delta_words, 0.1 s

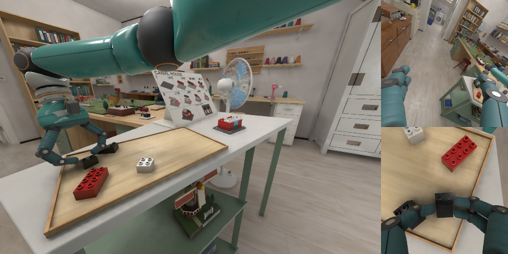R -265 181 277, 32 93 -17, -46 -1 -89, 30, tips 0 -24 129, 12 24 130, -12 23 130. L -332 -177 -351, -66 37 65, 54 -37 76, 126, tips 0 75 145, 12 -74 147, -12 -74 147. Base. Head -45 19. Camera 203, 0 32 95, 100 0 0

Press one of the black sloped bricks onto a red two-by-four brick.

R down 1 open 1t500500500i500500500m500500500 L right 0 B500500500
